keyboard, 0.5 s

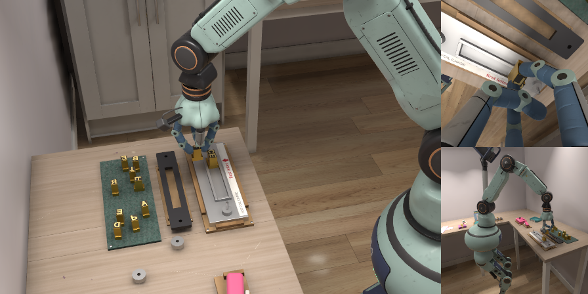R -53 824 950, -2 100 -1, -22 0 98, 25, tips 0 29 102, 15 7 146, -15 7 146. Base. Camera 922, 0 65 76, 100 0 0

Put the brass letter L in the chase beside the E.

> d32 f26 w1 x15
